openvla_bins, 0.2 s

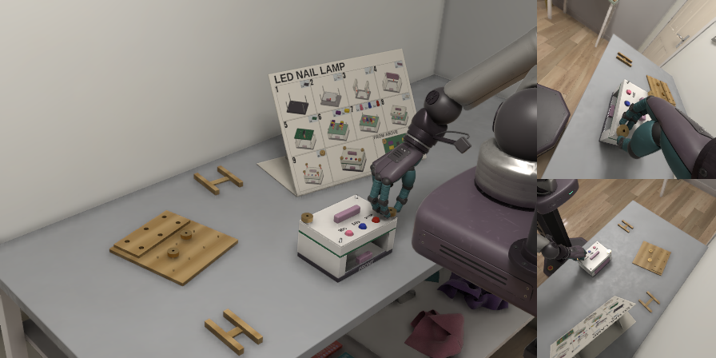R 256 62 1498, -3 87 49, -88 21 -42, 17, tips 15 30 124, 24 63 125, 6 62 125, -10 43 56, -22 42 50. Base. Camera 891, 3 -87 -49

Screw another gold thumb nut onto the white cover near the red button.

128 128 128 125 198 167 7 128 128 128 128 128 128 128 128 128 128 128 128 128 128 128 128 128 128
